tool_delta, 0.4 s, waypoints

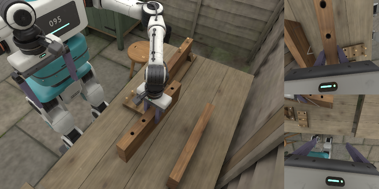R -269 473 395, 0 100 0, -60 0 -80, 128. L 46 710 439, 0 100 -1, -79 1 61, 40. Base. Camera 1596, 0 78 62, 100 0 0

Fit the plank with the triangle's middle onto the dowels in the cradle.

R499500500500500500500 L375540425500500496460
